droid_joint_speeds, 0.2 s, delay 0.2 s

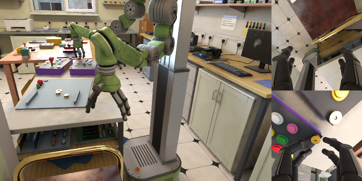R joints 50 46 6 51 124 132 145, 428 -656 73, -13 -6 -99, 42 -91 0, 35, tips 18 -27 146, 18 24 146, -18 22 145, -18 -22 146. L joints 38 -12 82 45 115 154 -142, 417 461 139, 0 0 -100, 79 -62 0, 126, tips 18 74 147, 18 -74 147, -18 -74 147, -18 74 147. Torso joints 747. Base. Camera 536 1050 494, -33 -85 -41, -94 34 3

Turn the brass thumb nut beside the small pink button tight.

[0.01, -0.22, 0.20, 0.11, 0.27, -0.30, -1.83, 0.73, 0.000, 0.000, 0.000, 0.000, 0.000, 0.000, 0.000, 0.000, 0.000, 0.000, 0.000, 0.000, 0.00, 0.00, 0.00, 0.00, 0.00, 0.00, 0.00, 0.00, 0.000, 0.000, 0.000, 0.000, 0.000, 0.000, 0.000, 0.000, 0.000, 0.000, 0.000, 0.000, 0.000, 0.000, 0.000, 0.00]
